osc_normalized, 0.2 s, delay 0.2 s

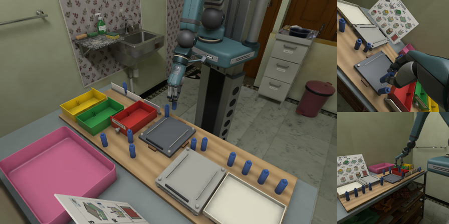R 440 208 1002, 0 -1 -100, 89 46 0, 12, tips 15 32 124, 23 58 125, 7 61 125. Base. Camera 878 754 1486, -46 -63 -63, -81 58 2

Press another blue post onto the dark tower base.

[-0.066, 0.193, -0.088, -0.006, -0.004, 0.113, 1.00, 0.000, 0.000, 0.000, 0.000, 0.000, 0.000, 0.000, 0.000, 0.000, 0.000, 0.000, 0.000]
